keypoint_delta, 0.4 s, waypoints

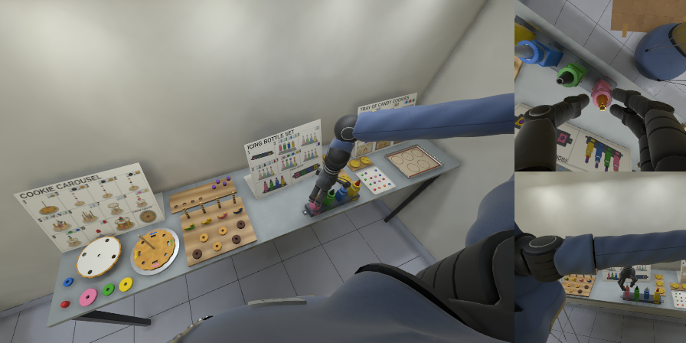R 279 759 486, -1 100 0, -61 0 -79, 36, tips 0 -30 177, 15 28 178, -15 28 178. Base. Head -15 50. Camera 885, 0 77 64, 100 0 0

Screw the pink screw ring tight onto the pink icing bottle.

R499500502458500510539501487t500500500i500500500m500500500 B500500500 E501500
